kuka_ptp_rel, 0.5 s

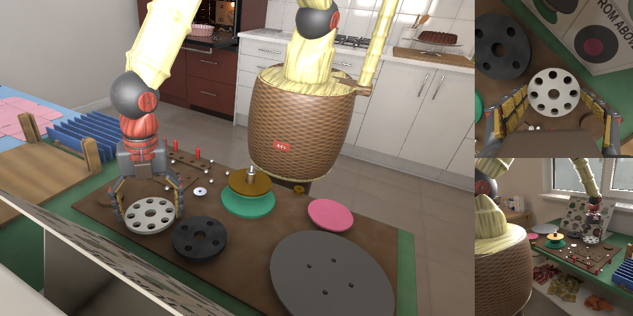R joints 16 40 30 75 0 35 -58, 652 -171 32, 0 0 -100, 68 -74 0, 111. Torso joints 251. Camera 998 178 483, -78 -33 -53, -43 90 7

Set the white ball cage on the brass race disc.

PTP_REL {A1 -0.20, A2 -1.60, A3 0.27, A4 1.36, A5 0.00, A6 -0.04, A7 0.21}
GRIP(100.0)
